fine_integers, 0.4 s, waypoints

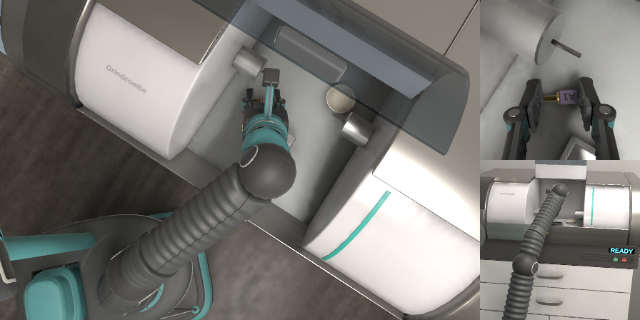R 496 320 1072, 15 64 -75, 97 -24 0, 34. Camera 403 107 1905, 3 13 -99, 98 -21 1
49637,31991,107158,-20397,-16037,-7625,3419

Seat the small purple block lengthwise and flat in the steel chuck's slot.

49876,28536,110486,-22753,-13458,-8686,3079
